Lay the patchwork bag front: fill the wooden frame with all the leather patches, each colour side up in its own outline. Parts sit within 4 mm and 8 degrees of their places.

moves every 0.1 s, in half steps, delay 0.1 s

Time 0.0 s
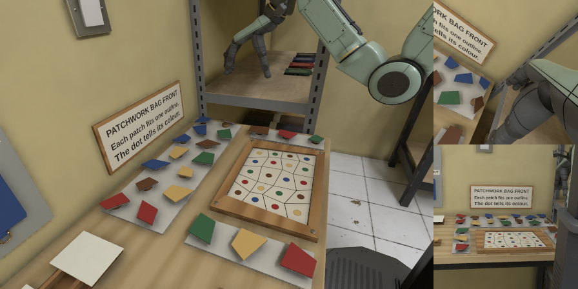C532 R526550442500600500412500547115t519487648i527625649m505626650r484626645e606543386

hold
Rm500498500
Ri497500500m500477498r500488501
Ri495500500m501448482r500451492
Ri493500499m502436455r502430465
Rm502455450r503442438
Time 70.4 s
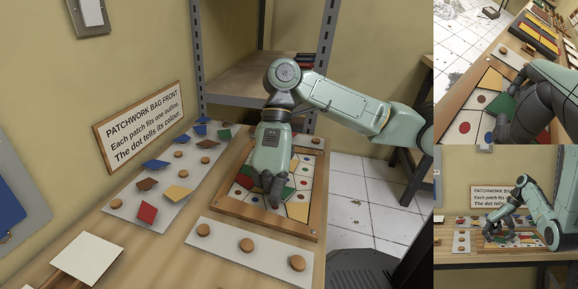C532 R535596351512599502458507409023t522527629i523585630m508554576r487551568e617561359

Ri500500499
Rt500499500i500501500
Rt500498500
Rt500496500i500503500
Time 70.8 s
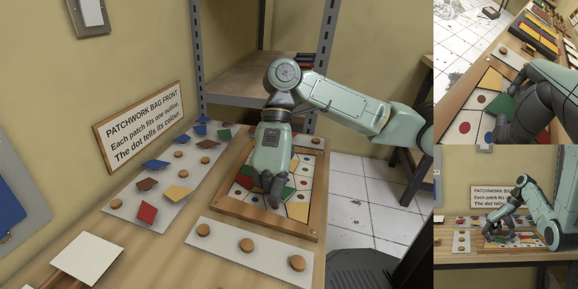C532 R535596351512599502458507409025t522525630i522585630m508554576r487551568e617561359

Rt499496501i499505501m500499503r500499502
Rt499498500m500499507r500499506
Rm500500507r500497508
Rm500500507r500498508
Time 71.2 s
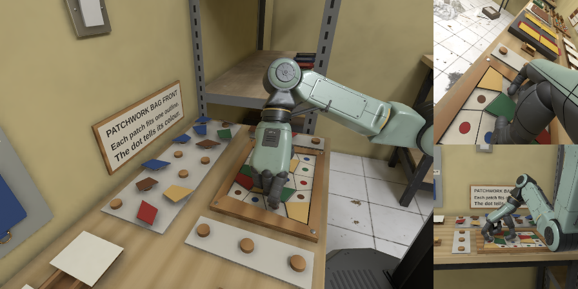C532 R535596351512599502458507409031t521521630i522590631m508553581r487550572e617561359

R500496500t500501500m500500507r500499506
R500490500m500500506r500500504
R500486500t500501499i500500499
R497482500t500502499i500498499
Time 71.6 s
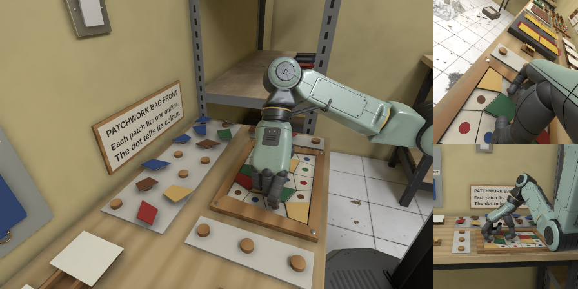C532 R535595351512599502458507409030t521522630i522590631m508553589r487548579e616561359

R488480499500506500500t500501500i500499500
R474482495499512502500t500502500i500497500m500500499r500500499
R447486490499524502500t501500500i500498500m500499500r500500501
R421486485497534500500i500500499r500500501
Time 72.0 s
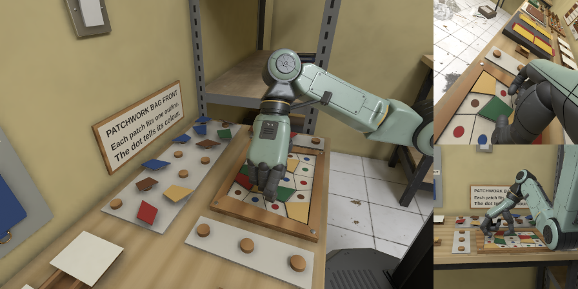C532 R531591351511599501452506412028t521524629i522588631m508553589r487548579e612560359

R402488483498542503500t500502500i500499500m500500501
R393490481498548506500
R393492481498548506500i500499500r500500499
R395494480498548506500
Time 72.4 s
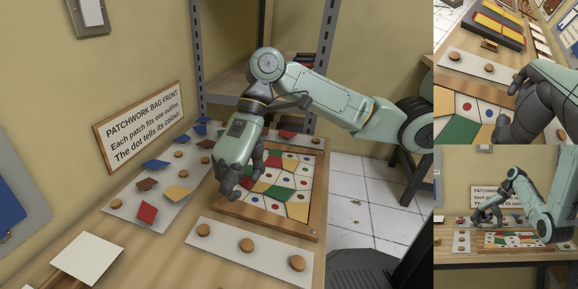C532 R507589346509599495424504435025t522526629i522587631m508553590r487548580e602558359

R393498481498548506500
R392500480500548507500
R392502480500550507500
R395504480500548507500
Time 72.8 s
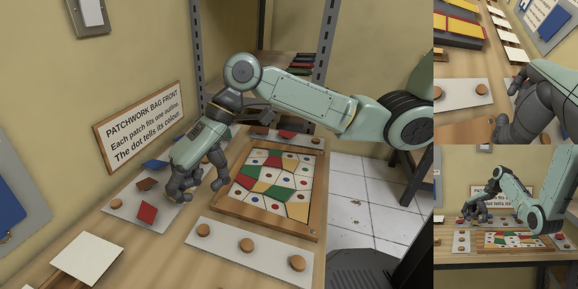C532 R486589342505600492407502463025t522526629i522587630m508553590r487548579e591553356

R402506480501546506500
R412508483502540507500
R437512487502530507500
R463514492502518504500
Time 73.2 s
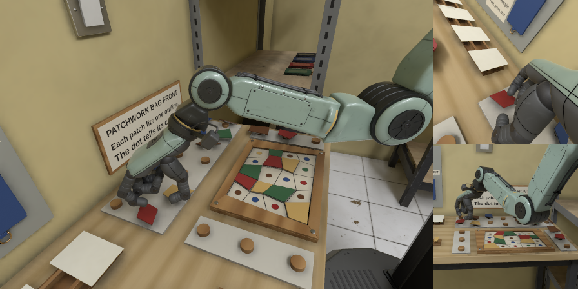C532 R466590338500600491400499493025t522526629i522587630m508553590r487548579e580547352

R484510498500508503500
hold
hold
hold
